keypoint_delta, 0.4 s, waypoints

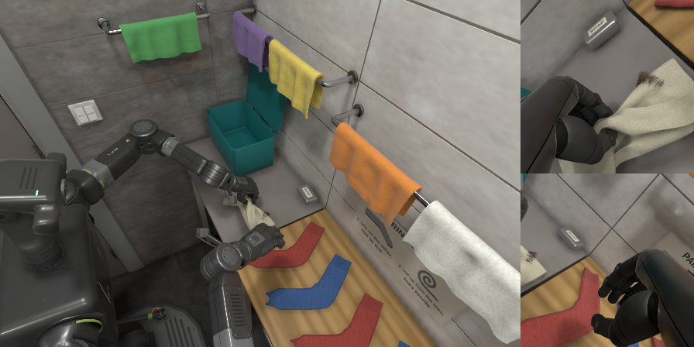R 14 759 438, 23 94 26, 64 -35 68, 21, tips 15 29 124, 21 64 125, 4 65 125, -13 65 121, -28 67 109. L -46 876 675, 0 100 2, -90 1 -44, 0, tips 16 -46 121, 21 -59 125, 4 -58 124, -13 -65 121, -28 -58 109. Base. Camera 1755, 0 73 69, 100 0 0

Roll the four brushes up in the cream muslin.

R500500500497502497503499503t500501500i500501500m500500500r500500501l500500500 L480500488523500516523496516t501491496i499509497m500503499r500501500l500501500
